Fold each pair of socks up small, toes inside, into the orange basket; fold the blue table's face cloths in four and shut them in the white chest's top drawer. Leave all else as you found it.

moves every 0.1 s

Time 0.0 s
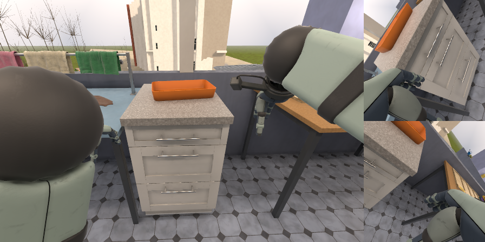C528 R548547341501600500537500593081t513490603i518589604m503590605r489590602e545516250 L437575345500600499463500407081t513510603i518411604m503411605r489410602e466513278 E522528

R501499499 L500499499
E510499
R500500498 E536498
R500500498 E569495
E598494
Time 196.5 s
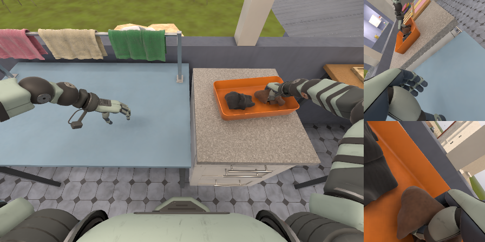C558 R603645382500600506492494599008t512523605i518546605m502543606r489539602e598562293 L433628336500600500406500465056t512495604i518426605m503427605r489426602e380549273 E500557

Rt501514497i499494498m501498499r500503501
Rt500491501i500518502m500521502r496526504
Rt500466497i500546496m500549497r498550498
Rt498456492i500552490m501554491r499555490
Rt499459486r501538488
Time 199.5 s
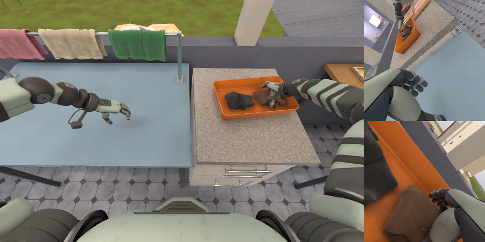C558 R603645382500600506492494599081t513476595i518602596m503603597r489604594e598562293 L433628336500600500406500465056t512495604i518426605m503427605r489426602e380549273 E500557

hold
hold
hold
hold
R500489499
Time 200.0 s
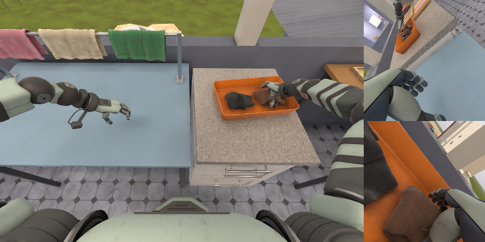C558 R603645381500600506492494599081t513476595i518602596m503603597r489604594e598562293 L433628336500600500406500465056t512495604i518426605m503427605r489426602e380549273 E500557

R500479499
R500472499
R500470499
R502469498499499500500
R505471497499498500500
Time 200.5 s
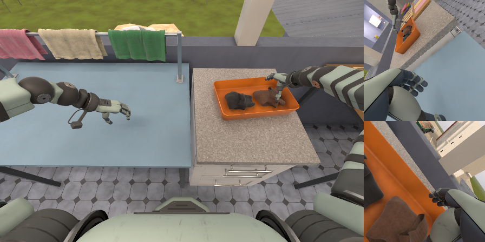C558 R604630381500600506491494599081t513476595i518602596m503603597r489604594e599553291 L433628336500600500406500465056t512495604i518426605m503427605r489426602e380549273 E500557

R511474494498498500500
R518478490498497500500
R521482488498497500500
R520486489499498500500
R512492493
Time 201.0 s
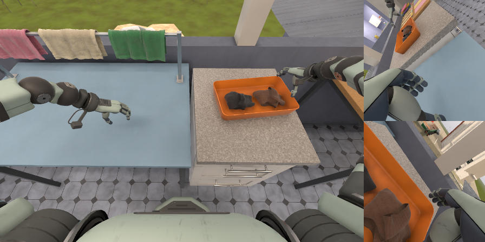C558 R613620377499600503487497599081t513476595i518602596m503603597r489604594e601549286 L433627336500600500406500465056t512495604i518426605m503427605r489426602e380549273 E500557

hold
hold
hold
hold
hold
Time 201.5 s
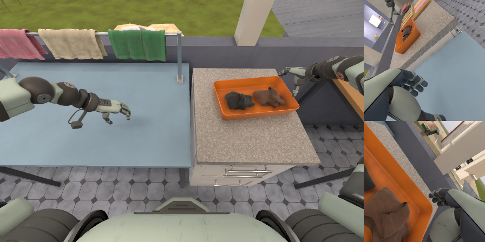C558 R613620377499600503487497599081t513476595i518602596m503603597r489604594e601548286 L433628336500600500406500465056t512495604i518426605m503427605r489426602e380549273 E500557

hold
hold
Rt500501500
Rt500503502i500497503m500498501r500499501
Rt500508505i500492506m500494504r500496503
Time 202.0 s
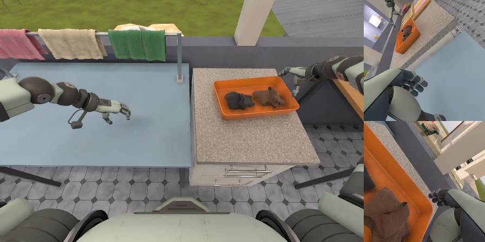C558 R613620377499600503487497599081t513477596i518601598m503602598r489603594e601548286 L433628336500600500406500465056t512495604i518426605m503427605r489426602e380549273 E500557

Rt501511507i500488507m500490507r500492505
Rt501510506i500489506m500489507r500492505
Rt502507503r500492505
Rt499504501r500493504
hold
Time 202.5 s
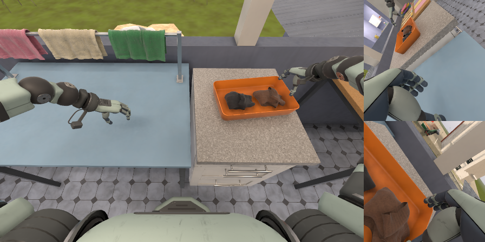C558 R613620377499600503487497599081t514489603i518587605m503590605r489592602e601548286 L433628336500600500406500465056t512495604i518426605m503427605r489426602e380549273 E500557

hold
hold
B498502495
B496506485
R499498498 B492510473
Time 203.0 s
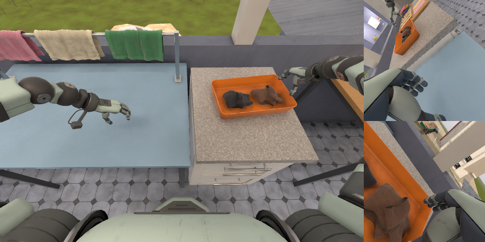C558 R613620377499600503487497599081t513490603i518587605m503590605r489590602e601548287 L433628335500600500406500465056t512495604i518426605m503427605r489426602e380549271 E500557

B489514463
B486518453
R499498497 B483522443
B481525436
B480528430
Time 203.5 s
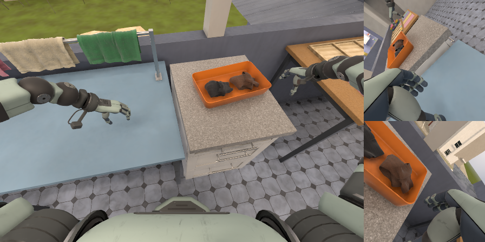C558 R613620377499600503487497599081t513490603i518587605m503590605r489590602e601548290 L433627335500600500406500465056t512495604i518426605m503427605r489426602e380549271 E500557

B479530425
B478531422
B478531421
B478531421
B478530423
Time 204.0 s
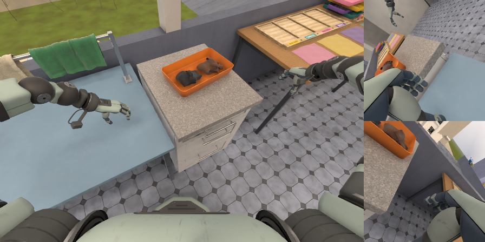C558 R613620377499600503487497599081t513490603i518587605m503590605r489590602e601548290 L433627336500600500406500465056t512495604i518426605m503427605r489426602e380549271 E500557

B479529426
B481527432
B483524440
B485520448
B487516457
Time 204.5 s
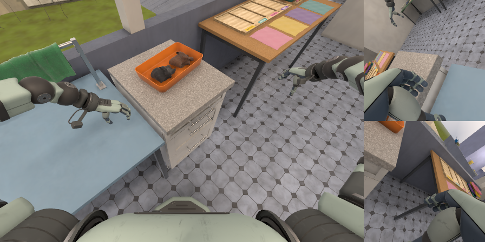C558 R613620377500600503487497599081t513490603i518587605m503590605r489590602e601549289 L433628336500600500406500465056t512495604i518426605m503427605r489426602e381549272 E500557

B490512468
B494508479
B497504490
hold
hold
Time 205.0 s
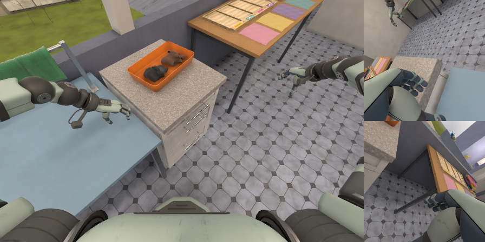C558 R613620377499600503487497599081t513490603i518587605m503590605r489590602e601549286 L433628336500600500406500465056t512495604i518426605m503427605r489426602e381549273 E500557

hold
hold
hold
hold
hold
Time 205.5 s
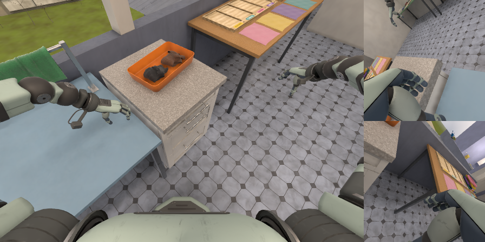C558 R613620377499600503487497599081t513490603i518587605m503590605r489590602e601548286 L433627336500600500406500465056t512495604i518426605m503427605r489426602e380549273 E500557

hold
hold
hold
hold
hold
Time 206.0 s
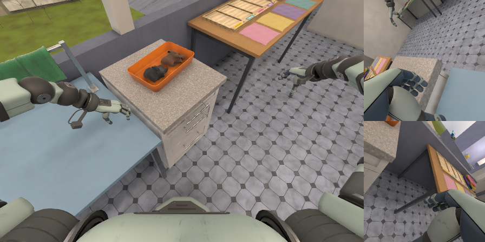C558 R613620377499600503487497599081t513490603i518587605m503590605r489590602e601548286 L433628336500600500406500465056t512495604i518426605m503427605r489426602e380549273 E500557

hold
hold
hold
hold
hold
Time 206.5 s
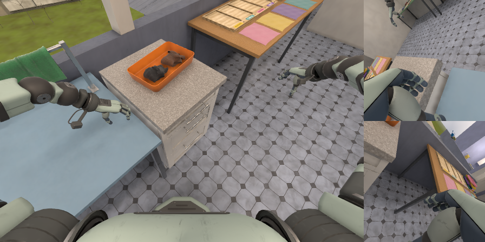C558 R613620377499600503487497599081t513490603i518587605m503590605r489590602e601548286 L433628336500600500406500465056t512495604i518426605m503427605r489426602e380549273 E500557

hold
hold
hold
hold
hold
